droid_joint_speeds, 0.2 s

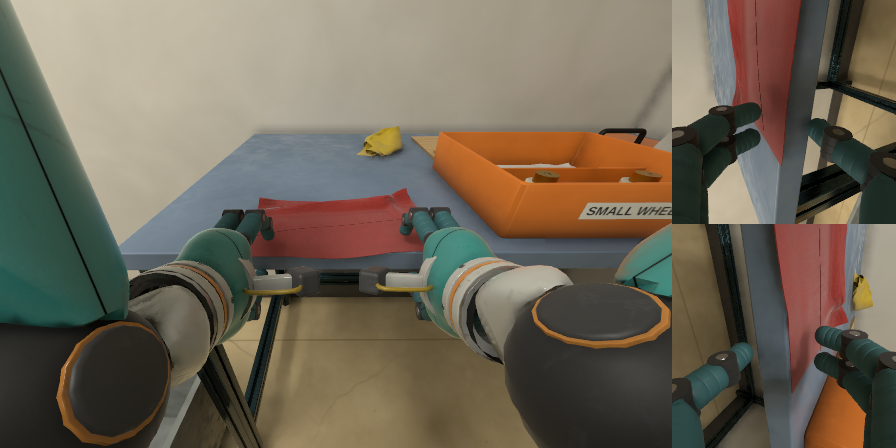R joints 73 41 -103 125 -5 -96 117, 448 -103 -4, 89 0 -46, 46 0 89, 48, tips 0 -33 145, 12 32 147, -12 32 146. L joints 104 22 -134 125 -164 95 -23, 440 97 0, 89 1 -46, -46 -2 -89, 36, tips 0 27 146, 12 -26 147, -12 -26 146. Torso joints 482. Base. Head 0 32. Camera 198 0 199, 85 0 -53, 0 -100 0

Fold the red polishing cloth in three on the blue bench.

[-0.03, -0.01, -0.01, -0.04, -0.03, 0.02, 0.01, 0.62, 0.000, 0.000, 0.000, 0.000, 0.000, 0.000, 0.000, 0.000, 0.000, -0.02, -0.02, -0.01, -0.03, 0.00, 0.00, -0.01, 0.72, 0.000, 0.000, 0.000, 0.000, 0.000, 0.000, 0.000, 0.000, 0.000, 0.000, 0.000, 0.000, 0.00, 0.00, 0.00]
